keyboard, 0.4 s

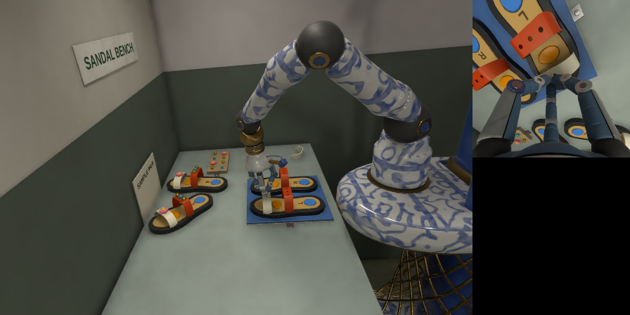R 46 553 868, 15 99 4, -90 15 -41, 4, tips 0 -11 146, 9 5 146, -8 5 146. Base. Camera 638, -4 44 90, 100 9 0

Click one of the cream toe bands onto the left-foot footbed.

> d5 f17 s6 k2 q2 j7
